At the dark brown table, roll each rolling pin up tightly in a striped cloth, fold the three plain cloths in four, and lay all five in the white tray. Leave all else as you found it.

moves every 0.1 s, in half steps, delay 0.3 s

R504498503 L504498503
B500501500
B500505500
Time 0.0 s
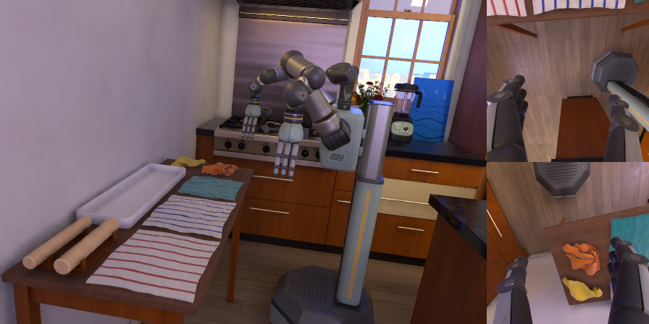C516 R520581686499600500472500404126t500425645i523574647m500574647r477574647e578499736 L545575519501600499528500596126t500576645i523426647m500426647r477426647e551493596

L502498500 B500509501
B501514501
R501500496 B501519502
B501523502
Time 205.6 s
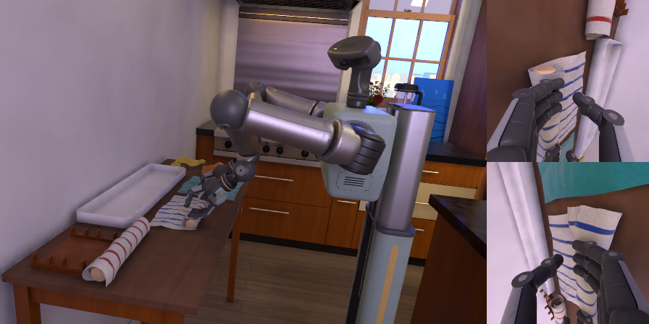C516 R474620565428569510568573490014t500484645i523515646m500515646r477515646e519526616 L469622523428569511432427510014t500517645i523486647m500484646r477484647e497526462

L502502498
R502502500t500498501i500503501m500506502r500506502 Lt500502500i500492501m500496501r500496500
R502494498500500498500t500494500i500508500m500510501r500511501 L502494498498500498500t500506500i500488501m500491501r500492500e503488496
R502486498499500494500t500491500i500512500m500515501r500516501 L504486499499500494500t500509500i500483501m500486501r500487500e507474495
R502486500499500490500t500489500i500513500m500518500r500519500 L504484499497500490500t500511500i500480500m500485500r500487500e509470491
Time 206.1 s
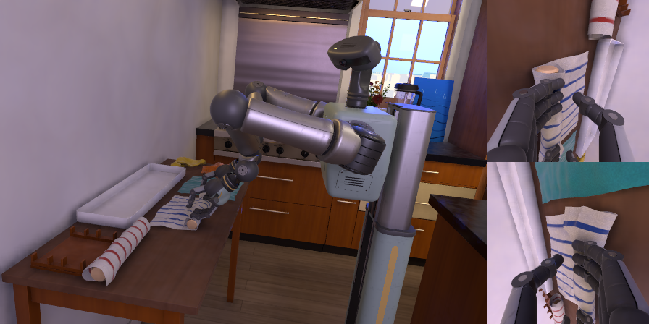C516 R475620565429569510568572490014t500484645i523515647m500515647r477515646e519526615 L470622523428569511432428510014t500517645i523486646m500485646r477485647e497526462

R502488500498500484500t500488500i500510499m500519498r500520499 L504486499498500484500t500512500i500479499m500486499r500490500e510472483
R502490498497500477500t500487500i500509499m500519497r500520498 L502490500497500477500t500512500i500479498r500491500
R500494498497500475500t500487500i500509500m500519498r500520498 L500494500497500475500t500513500i500479498m500492500r500491500
R500496498496500473500t500489500i500509500m500506500r500517498 L500498500498500473500t500511500i500482498m500493500r500491500
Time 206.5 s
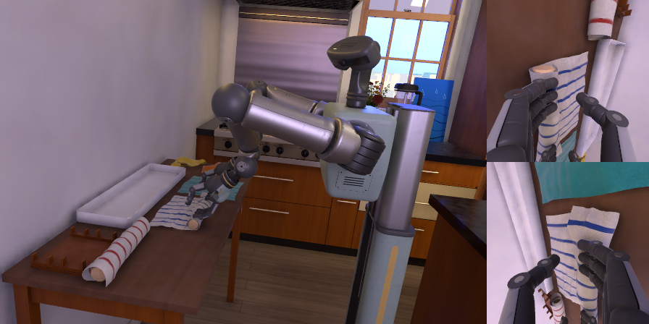C516 R475618565433573510573568490036t500475645i523527647m500529647r477529647e521523619 L470619522433573510427432511036t500526645i523471646m500472647r477472647e499520460

R500496500496500473500t500492500m500498501r500501500 L502498498496500471500i500486499
R502498500496500473500i500504500m500494501r500492501 L500498498496500473500i500496501m500497500
R502500498496500473500m500495501e504496503 L500500500498500473500i500509502
R502502498496500473500r500493501 L502502500498500473500i500513502
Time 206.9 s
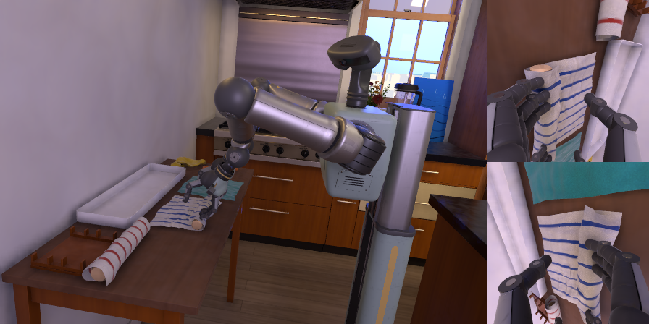C516 R475617565448585508584552488067t500462645i523537647m500546646r477551645e524522623 L470619522448585508416448512059t500538645i523449644m500462647r477463647e500518455

R502502498498500473500 L502502498496500473500i500512501
R502504500497500475500 L504504501497500475500
R502506500497500477500 L506508501497500477500
R502508500497500479500 L504510499497500479500
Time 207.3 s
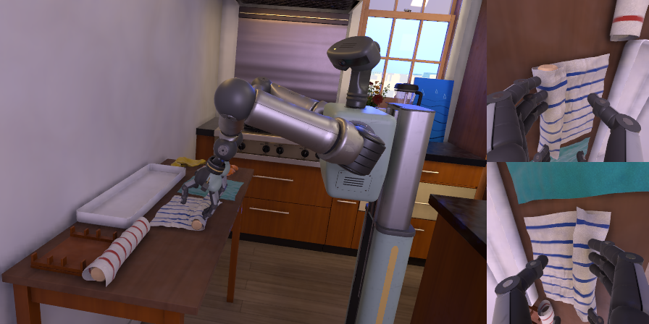C516 R476618565467594505593534486064t500459645i523540647m500540647r477541646e524521623 L471619522467594505407467513063t500541645i523455646m500460647r477460647e500519453

R500510500496500481500 L502512498496500481500e496504516
R502514500498500486500 L502514498498500486500e494510513
R502518500499500490500 L502516500499500492500e495512509
R502518498 L502518498499500496500
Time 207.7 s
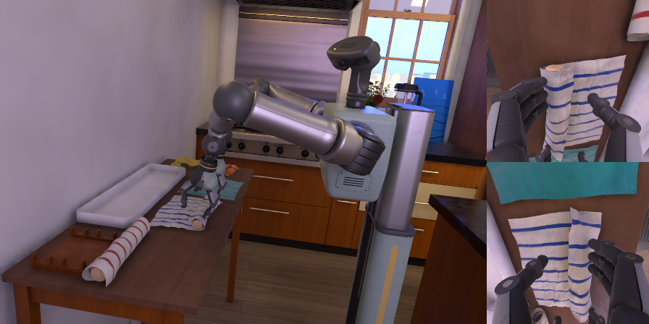C516 R476619565483599503598517486064t500459645i523540647m500540647r477540646e523523622 L472621522484599503402483514063t500541645i523460646m500460647r477460646e499521455

R502518498 L502518498
R502518500 L502518500
R502520500 L502520500
R502518500 L502518500
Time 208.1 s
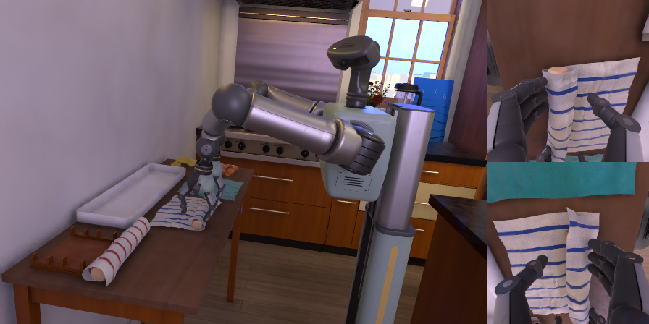C516 R476623565490599502598510486064t500459645i523540647m500540647r477540646e521526620 L472625522490599501402490514063t500541645i523460646m500460647r477460646e498523457

R502514500 L502514500
L502508500
R502502500
hold
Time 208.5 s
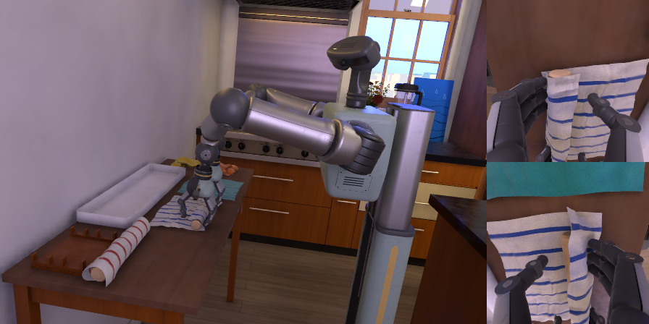C516 R476628565490599502598510486064t500459645i523540647m500540647r477540646e520528620 L472630522490599501402489514063t500541645i523460646m500460647r477460646e497526457

hold
hold
L502498498
R506494499499500504500 L506494499501500504500
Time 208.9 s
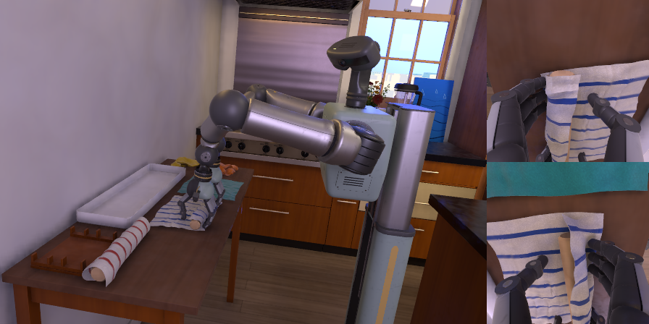C516 R476629565490599502598511486064t500459645i523540647m500540647r477540646e520529620 L472630522490599501402489514063t500541645i523460646m500460647r477460646e497526457

R514488498502500514500 L514488498502500514500
R525484497505500525500 L523484497503500525500
R531488496504500529500 L527486496504500529500
R529494496504500529500 L525494497504500529500
R521502497504500527500 L518502498504500527500
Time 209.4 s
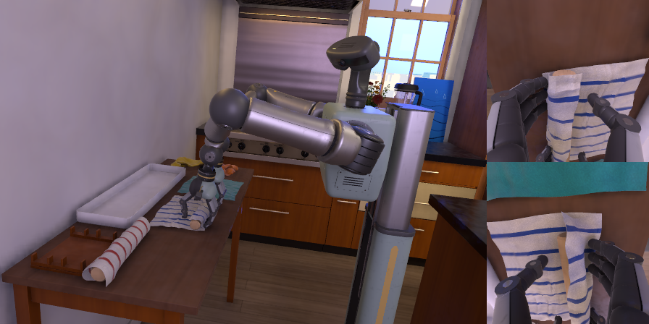C516 R478627565479598504597521486064t500459645i523540647m500540647r477540646e522527623 L474629522479598503403479514063t500541645i523460646m500460647r477460646e498524455

R508506497503500521500 L508506499503500521500
R492506501501500510500e498500498 L496506499503500510500
R481500504 L486500500501500504500
R479494503502500502500 L484494502500500502500
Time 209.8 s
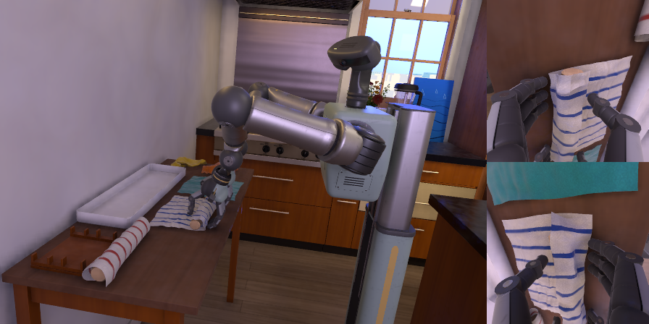C516 R482627564461592506591540487064t500459645i523540647m500540647r477540646e522527623 L477628522461592506409461513063t500541645i523460646m500460647r477460646e498524455

R482488502501500504500 L488488502499500504500
R490478501499500506500 L496478501501500506500
R494470501499500506500 L498470500
R494466501501500504500 L496466499499500504500
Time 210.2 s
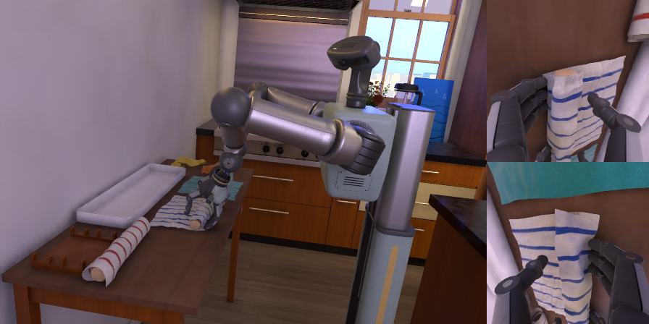C516 R477626564459591507590542487064t500459645i523540647m500540647r477540646e522526623 L473628522458591506410458513063t500541645i523460646m500460647r477460646e498524455

R488466500501500504500 L490468501499500504500e506478501
R482472502501500504500 L483472504501500504500
R477478503501500504500 L477476503501500506500
R473484502499500506500 L471482504
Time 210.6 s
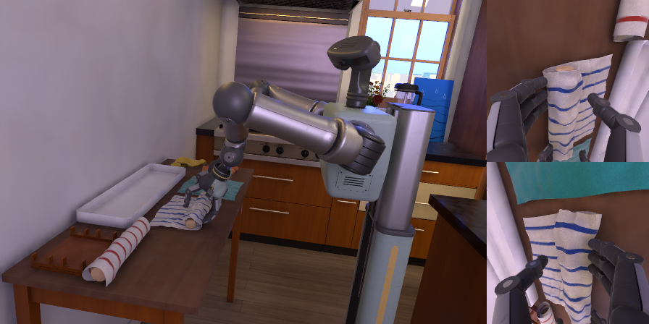C516 R475619565455589507588545487064t500459645i523540647m500540647r477540646e523523623 L472621522455589506412455513063t500541645i523460646m500460647r477460646e499520454

R471490504499500506500 L469490504501500504500
R469494506501500504500 L469496504501500506500
R467500504 L469500504
R467504504 L467504504500500500500
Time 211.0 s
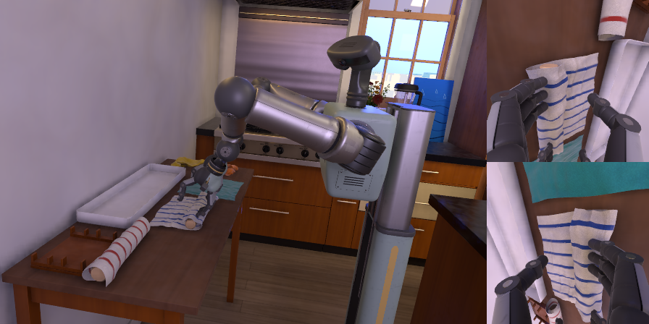C516 R469616566452587507587548487064t500459645i523540647m500540647r477540646e524522624 L465618523452588507413452512063t500541645i523460646m500460647r477460646e500518454

R473506504 L473506502500500498500
R488504502498500500500 L486504502500500498500
hold
R504498499500500500500
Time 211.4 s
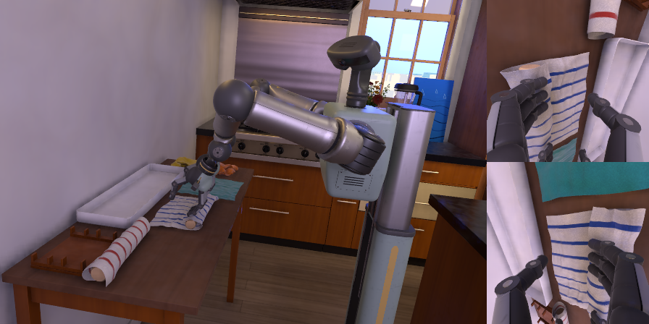C516 R462617567451587508586549488064t500459645i523540647m500540647r477540646e523523623 L458618524452587507414451512063t500541645i523460646m500460647r477460646e499520454

hold
hold
R498502500498500488500 L498502500498500488500
R496506501497500475500 L494506499495500475500
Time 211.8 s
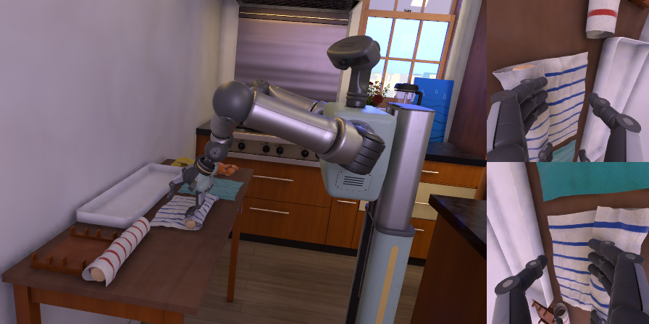C516 R461617567452587507586549487064t500459645i523540647m500540647r477540646e523524623 L458619524452587507413452513063t500541645i523460646m500460647r477460646e499521454

R496510501496500469500 L494512501496500471500
R498512500496500471500 L494516501496500471500
R500512498496500473500e487506474 L496516499496500471500
R502514500496500473500 L498516500496500473500e494512531
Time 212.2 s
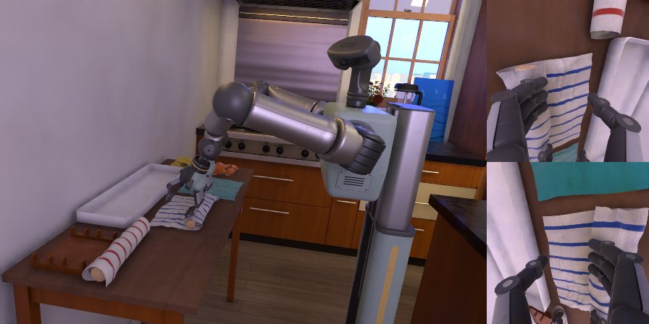C516 R461619567466594505593535486064t500459645i523540647m500540647r477540646e522525621 L457621524466594505407465513063t500541645i523460646m500460647r477460646e498522456

R498514502498500473500 L496516499496500473500e493514537
R492514503498500473500 L494516501496500473500e492520541
R490516501495500475500 L494516501497500475500e494520544
R492514499497500477500 L494516499497500477500
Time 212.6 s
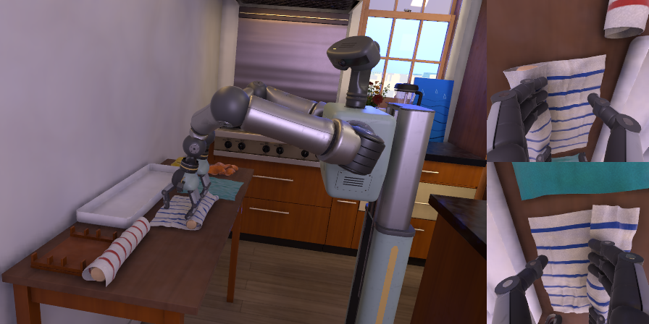C516 R461622567486599503598514486064t500459645i523540647m500540647r477540646e519526615 L456624524486599502402486514063t500541645i523460646m500460647r477460646e497525462

R496514499499500480500 L496514497497500479500
R498512500498500482500 L500512500498500482500
R500514500496500483500 L500512500498500484500
R500512500498500488500 L500510500498500488500
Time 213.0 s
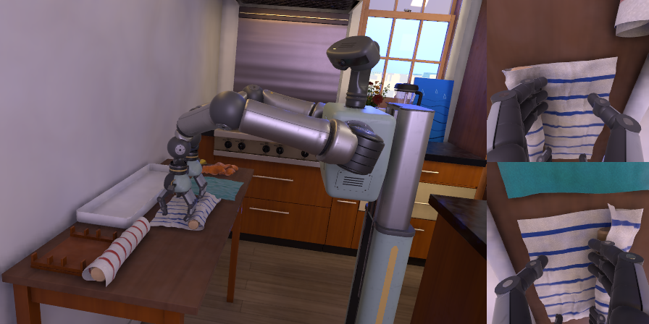C516 R459626567504600500599496485064t500459645i523540647m500540647r477540646e515530606 L455628525504600499401504514063t500541645i523460646m500460647r477460646e496529471

R500506502 L502506500499500494500
hold
R504498499500500500500
hold
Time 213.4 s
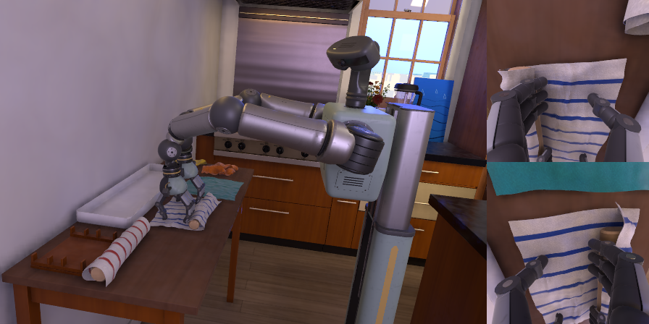C516 R458629567514599498598486486064t500459645i523540647m500540647r477540646e513533599 L454631525514599498402514514063t500541645i523460646m500460647r477460646e496532477

hold
hold
L502498500
R500490502501500504500t500496500i500504500m500503500r500503500 L498490500499500504500t500504500i500497500m500497500r500496500
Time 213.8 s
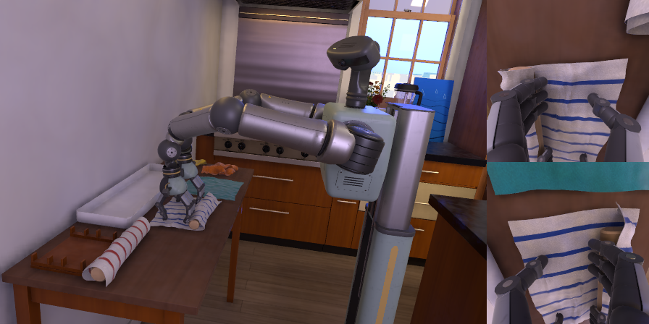C516 R458629567514599498598486486064t500459645i523540647m500540647r477540646e513534599 L454630525514599498402514514063t500541645i523460646m500460647r477460646e496532477

R492478501502500512500t500493500i500507500m500507500r500507500e505480509 L492478501500500512500t500507500i500493500m500493500r500493500
R492464501502500518500t500492500i500508500m500508500r500507500 L490464501504500519500t500508500i500492500m500492500r500492500
R496454501503500521500i500505500 L494456499503500521500
R506450499503500523500r500503500 L504450499503500523500
R521452497503500523500 L518452498503500523500
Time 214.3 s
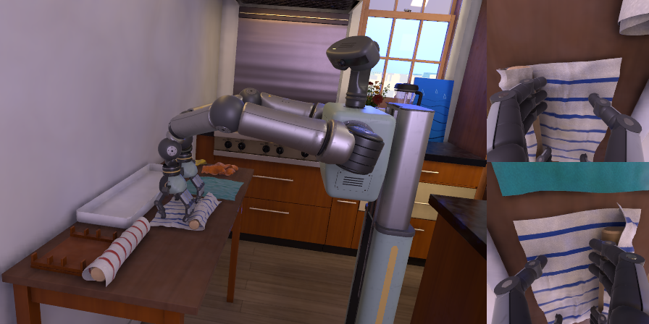C516 R457626567508600499599492486071t500455645i523544647m500544647r477544647e514529603 L453628525508600499401508514071t500545645i523456646m500456647r477456647e496529473

R539458495503500523500 L535456497503500523500
R555468493503500523500 L553466493503500523500
R568480491503500521500 L564478490505500523500
R574492490503500521500 L570490489505500523500
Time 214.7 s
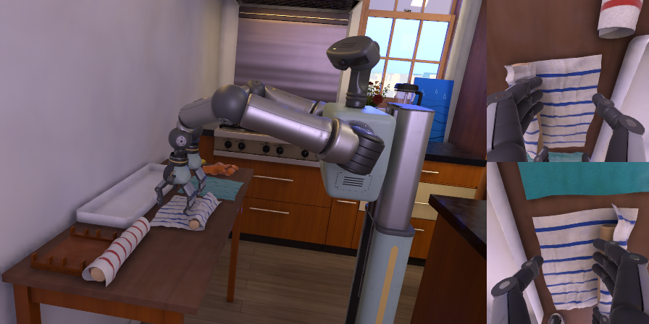C516 R458616567491600502599510486080t500451645i523547647m500548647r477548647e520522614 L454618525491600501401491514079t500549645i523452646m500452647r477452647e498521462

R570506489503500521500e516492528 L566506491503500521500
R564522490502500518500 L557522494502500518500
R549534494502500514500 L543534496502500514500e496512503
R533544496503500510500 L529544496501500510500e493518509
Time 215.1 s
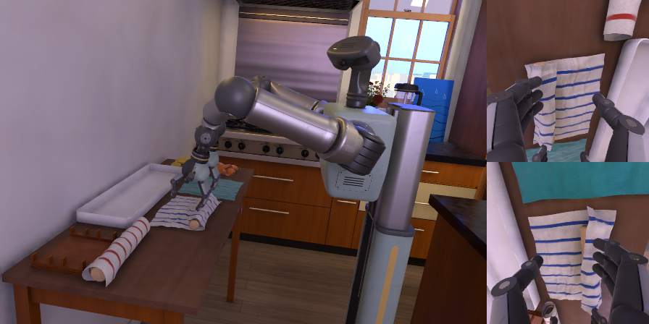C516 R472612565474596504595527486080t500451645i523547647m500548647r477548647e525518623 L467614523473596504405473514079t500549645i523452646m500452647r477452647e500518452

R516544498501500508500 L516544498501500508500
R506538499 L506538499
R502528498 L502530498
R502520500 L500520500
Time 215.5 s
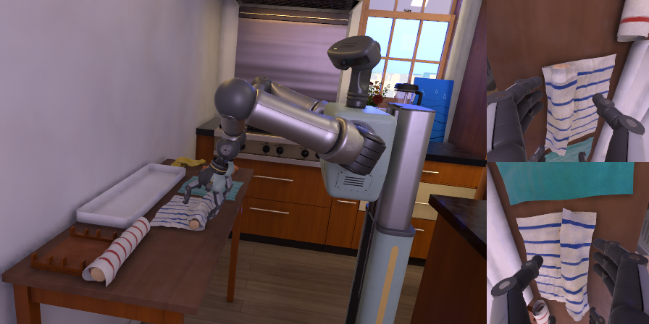C516 R481620564464593506592537486080t500451645i523547647m500548647r477548647e524523623 L475622522464593505408463513079t500549645i523452646m500452647r477452647e499521454

R502512500 L502510500
L502502500
hold
hold
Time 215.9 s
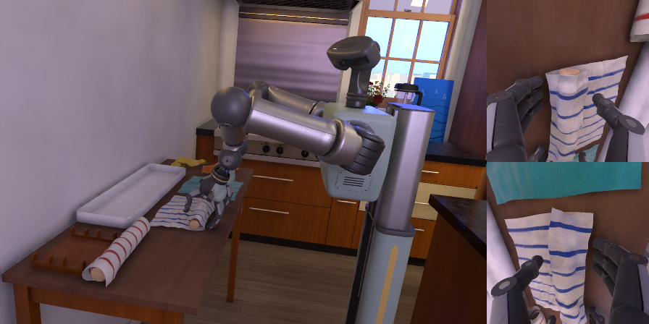C516 R481626564463593505592538486080t500451645i523547647m500548647r477548647e522526623 L475628522463593506408462513079t500549645i523452646m500452646r477452647e498525454

hold
R496500501t500503500i500499500m500499500r500498500 L498500500t500497500i500503500m500502500r500502500
R490500503t500506500i500495500m500495500r500495500 L494500499t500494500i500506500m500505500r500505500
R490500503 L492500501
R490500501i500495500m500495500r500495500 L494500501500500500500i500506500m500505500r500505500
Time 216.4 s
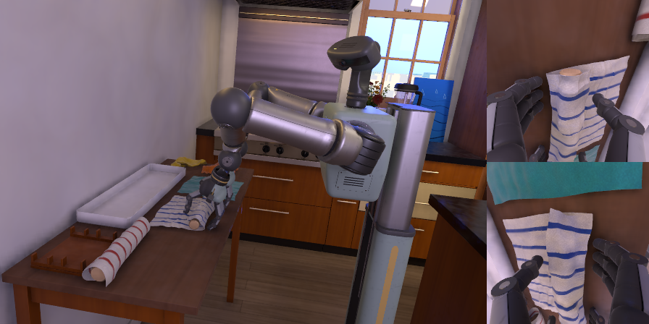C516 R481626564463593505592537486080t500451645i523547647m500548647r477548647e522526623 L475628522463593505408462513079t500549645i523452646m500452646r477452647e498525454

R490498501500500498500i500495500m500495500r500495500 L496498501500500498500i500505500m500505500r500505500
R492496501501500496500t500502500 L496496499501500496500t500497500
R492494499501500496500i500499500m500499500r500499500 L496494499499500496500t500497500i500502500m500502500r500502500
R492494499499500496500t500510499i500496500m500496500r500495500 L496494501499500496500t500488499i500505500m500505500r500505500
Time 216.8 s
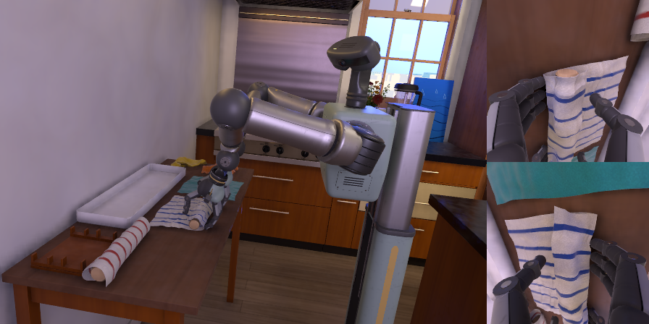C516 R478627564463593505592537486070t500456645i523543647m500543647r477543647e522527623 L473629522463593505408463513069t500544645i523458646m500457646r477457647e498525454

R490492501499498494500t500502500i500499500m500498500r500499500 L496494501499500494500t500498500i500500501m500501500r500501500
R492492503499500494500t500506500i500496500m500496500r500496500 L494492501499500494500
R496494501499500496500t500498500i500501500m500500499r500501500 L498494500501500496500i500498500
Rm500501500 L502496498500500498500
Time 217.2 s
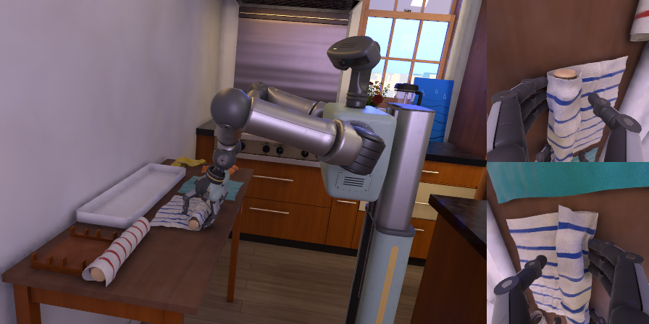C516 R476626565467594505593534486062t500460645i523539647m500539647r477539647e522526623 L472628522467594505407466513059t500538645i523462646m500462646r477461647e498525454

Rt500498500i500501500m500501500r500501500 L502498498
R502498498
hold
hold
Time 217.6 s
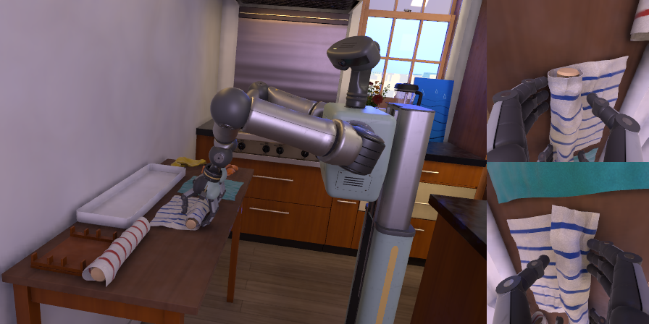C516 R475625565469595504594531486061t500460645i523539647m500539646r477539647e522526623 L471627522470595505406469513061t500540645i523461647m500461646r477461646e498524454

hold
L502500498
hold
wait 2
R498498500 L500500500501500496500t500496500i500503500m500503500r500503500
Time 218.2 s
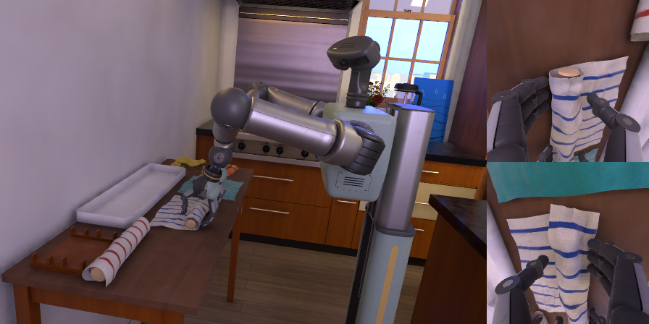C516 R475625565469595504594531486062t500460645i523539647m500539647r477539647e522526623 L471627522469595505406469513061t500540645i523461646m500461646r477461646e498525454

R496500499 L498504500499500492500t500493500i500507500m500507500r500507500
R496500499 L498506500499500492500t500490500i500510500m500510500r500510500
R496500501 L498506500499500492500t500488500i500512500m500512500r500512500
R494500501 L500504500499500492500t500488500i500512500m500512500r500512500
R494500501 L500504502497500492500t500488500i500512500m500512500r500512500
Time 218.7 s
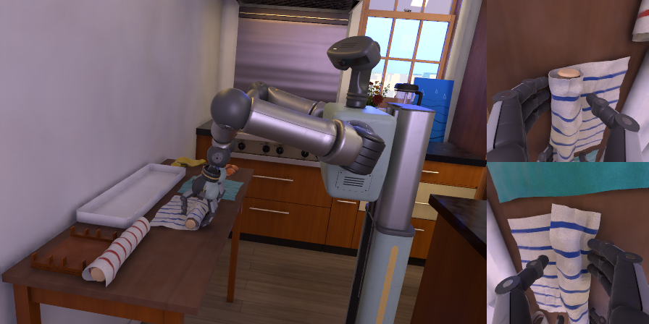C516 R474625565469595504594531487062t500460645i523539647m500539647r477539647e522526623 L471628522473596504405473514054t500536645i523465646m500465647r477465647e498526454

R494498501 L498506502497500490500t500497499i500501500m500501500r500501500
R494498501 L498506500499502492500t500490497i500505499m500504499r500503499
R492498501 Lt500483495i500508498m500508498r500507498
R494498501 L502504498500500498500t500481494i500510497m500510497r500509497
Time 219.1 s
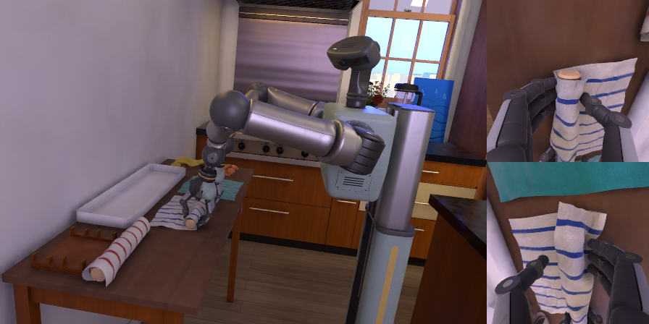C516 R473626565469595504594531486062t500460645i523539647m500539647r477539647e522527623 L470629522479598503403479514034t500528646i523475647m500476647r477477647e497526455

R494496499e497494492
R496496499 Lr500508498
R498490500502500502500
R500486500501500504500
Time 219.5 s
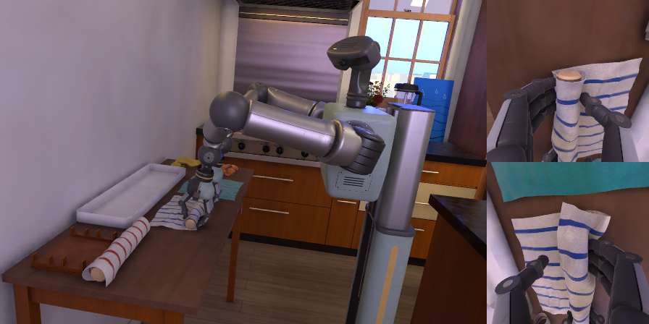C516 R471626565470595504594531487062t500460645i523539647m500539647r477540647e522526622 L470630522483598503403482514034t500527645i523475647m500475647r477477646e497527455

R498482500501500506500r500498500
R498484502
R496484501499500504500r500497500
R496486501499500506500
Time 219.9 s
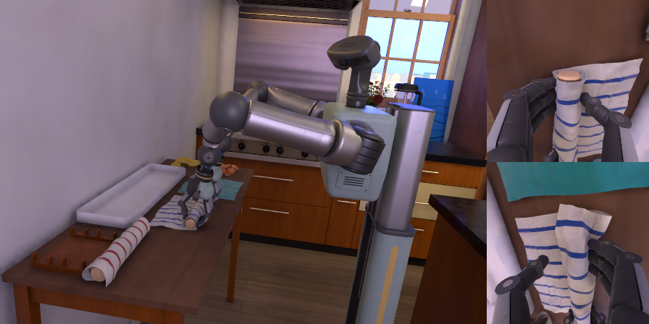C516 R470624565468595505594533487062t500460645i523539647m500539647r477540647e522524622 L470630522483598503402482513034t500527645i523475647m500476646r477477646e497527455

R494486501501500506500
R494488501501500504500r500497500
R492488499501500504500
R492490501501502504500
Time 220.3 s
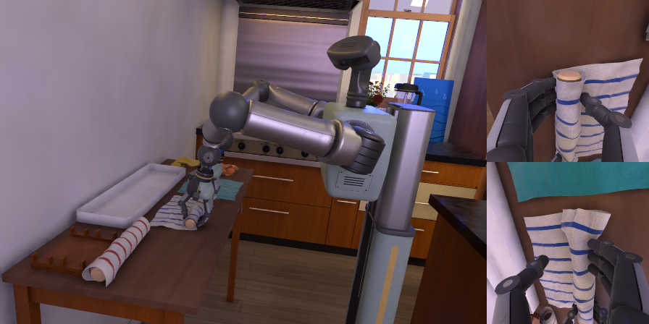C516 R469620566464593505592536487062t500460645i523539647m500539647r477540647e523523623 L470630522483598503402482513034t500527645i523475647m500476646r477477646e497527455

hold
R500498500500500502500
hold
hold
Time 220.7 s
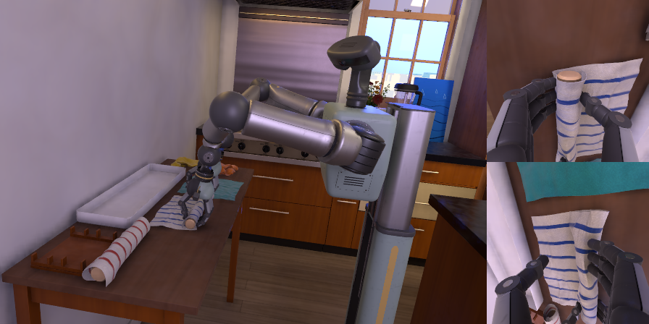C516 R467618566462592506591539487062t500460645i523539647m500539647r477539647e523522622 L470630522483598503402482513034t500527645i523475647m500476646r477477646e497527455

hold
hold
R500500500
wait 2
R506492501501500496500
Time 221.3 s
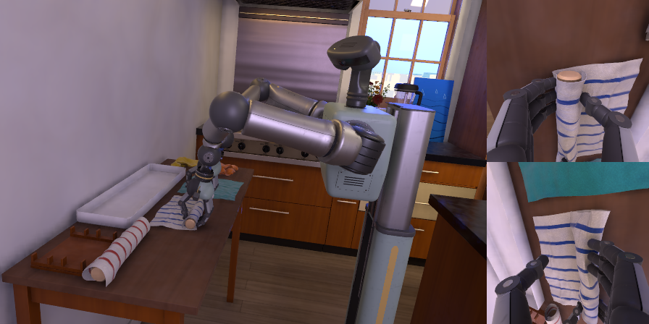C516 R467618566461592506591539487062t500460645i523539647m500539647r477539647e523522622 L470630522483598503402482513034t500527645i523475647m500476646r477477646e497527455

R512486504499500492500
R516490504498500488500r500500499
R522502505498500484500r500501500
R521516507498500484500
